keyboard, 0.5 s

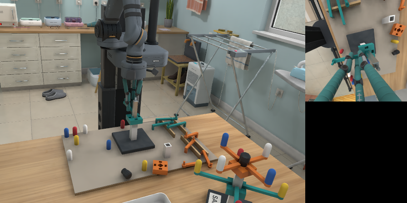R -43 491 963, 2 100 -5, 81 -5 -59, 18. Base. Camera 1467, 4 43 90, 100 -9 0

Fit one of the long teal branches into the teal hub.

> f8 x8
